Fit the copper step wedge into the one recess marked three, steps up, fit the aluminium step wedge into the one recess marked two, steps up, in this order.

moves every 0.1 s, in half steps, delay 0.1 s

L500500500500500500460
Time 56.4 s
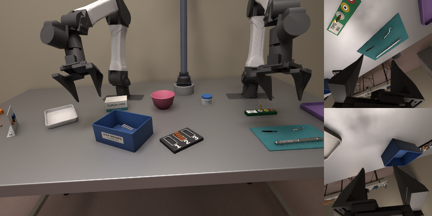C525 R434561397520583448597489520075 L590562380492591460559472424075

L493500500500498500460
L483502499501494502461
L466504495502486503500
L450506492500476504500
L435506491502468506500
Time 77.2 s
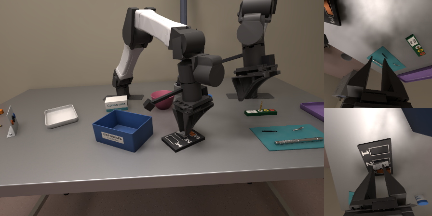C525 R516582369515599502441508580024 L561563385509596473585507553030

R502506499
R496500493499500498500
R492502491499500498500
R490502495500500500500
R489502498501502502500
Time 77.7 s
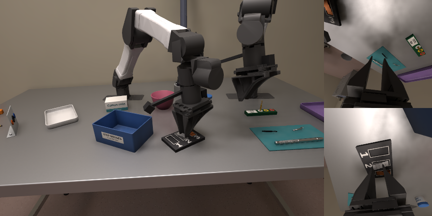C525 R515583368515599502441508580024 L561563385509596473585507553030

R494502506503500501500
R498502511504500502500
R495504508
R497504502501500502500
R498504501
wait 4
R498506501501500502509
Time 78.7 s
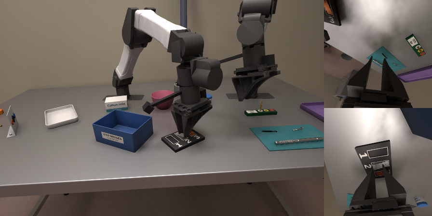C525 R515583369515599503440507580024 L561563385509596473585507553030

hold
R499504503
hold
R496494500
R497472502500500500500
R497452502
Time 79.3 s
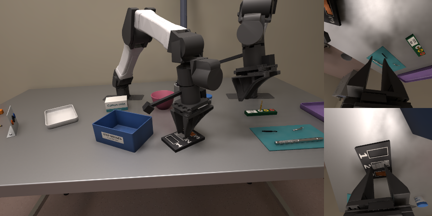C525 R514582370515599503440506580033 L561563385509596473585507553030

R486434500496500498500
R478424507488500493500
R466418524478500488500
R456422540473500484500
R452430545473500484500
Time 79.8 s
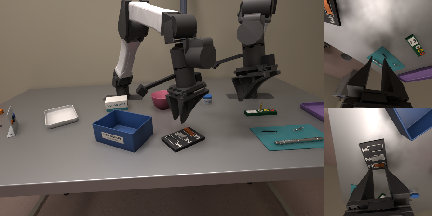C525 R509567373520598494441517579033 L561563385509596473585507553030

R456444540477500486500
R465458534482500490500
R474470526486500492500
R482478516490500495500
R489486509
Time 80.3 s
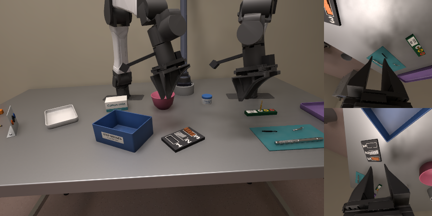C525 R501556381530593479444535575033 L561563385509596473585507553030

hold
hold
hold
hold
hold
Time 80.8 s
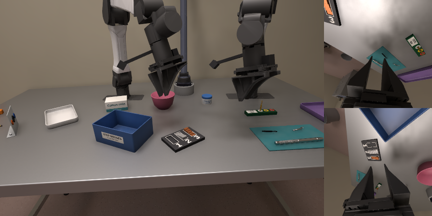C525 R501555382531593478444536575033 L561563385509596473585507553030

hold
hold
hold
hold
hold
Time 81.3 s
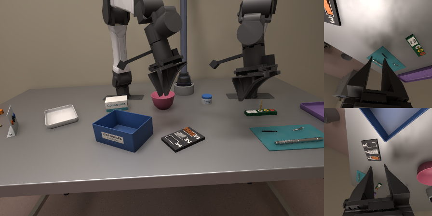C525 R501555382531593478444536575033 L561563385509596473585507553030

done
